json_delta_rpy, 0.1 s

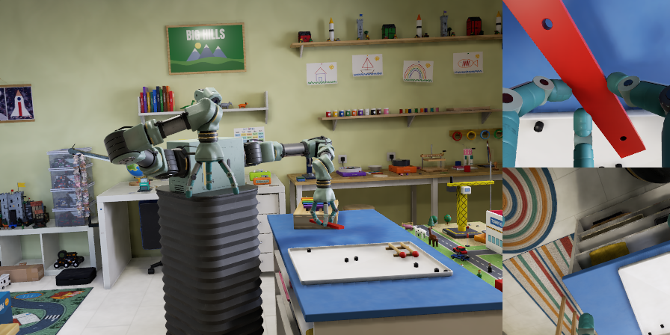R 443 -275 331, 0 0 -100, 0 100 0, 142, tips 0 -82 147, 71 41 147, -71 41 147. L 335 368 93, 0 0 -100, 17 99 0, 31, tips 0 29 146, 16 -13 144, -16 -13 144. Base. Camera 1637 -1097 557, -77 63 -11, 64 77 -5

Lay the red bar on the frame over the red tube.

{"right": {"position": {"x": -0.1, "y": 0.3, "z": 0.1}}, "left": {"position": {"x": -14.6, "y": 18.4, "z": 3.5}, "rotation": {"roll": 0.0, "pitch": -0.2, "yaw": 2.5}, "grip": 0.11}}
